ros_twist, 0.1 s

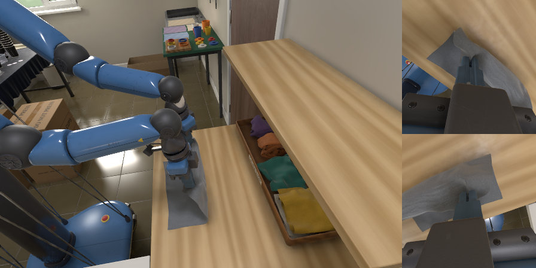R 627 -195 137, 14 -3 -99, -24 -97 0, 2. L 641 -19 146, 11 8 -99, 56 -83 0, 2. Base. Camera 645 -606 668, 6 76 -65, 99 -14 -8

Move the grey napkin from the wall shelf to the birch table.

right_twist: {linear: {x: -0.008, y: -0.001, z: -0.057}, angular: {x: 0.00, y: 0.08, z: -0.11}}
right_gripper: {position: 0.000}
left_twist: {linear: {x: -0.043, y: 0.001, z: -0.069}, angular: {x: -0.08, y: 0.03, z: -0.03}}
left_gripper: {position: 0.004}
cmd_vel: {linear: {x: 0.000, y: 0.000}, angular: {z: 0.00}}
